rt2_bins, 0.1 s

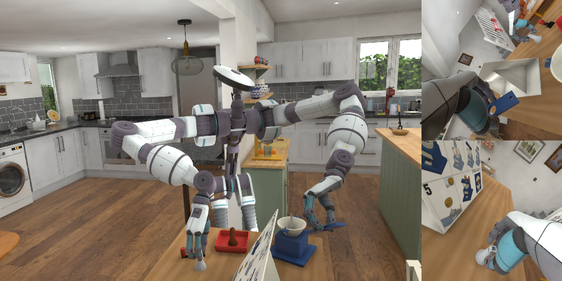R 724 -337 67, -1 -1 -100, 82 -57 0, 30, tips 21 33 153, 34 83 155, 9 83 154. L 913 44 207, 62 -13 -77, -16 95 -28, 31, tips 21 -33 153, 34 -84 154, 10 -85 155. Base. Camera 1728 -460 691, -96 18 -20, 19 98 -5

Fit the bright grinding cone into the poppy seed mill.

0 128 128 126 128 128 128 191 128 128 128 128 128 128 128 128 128 128 128 128 128 128 128 221 128 128 128 128 128 128 128 128 128 128 128 128
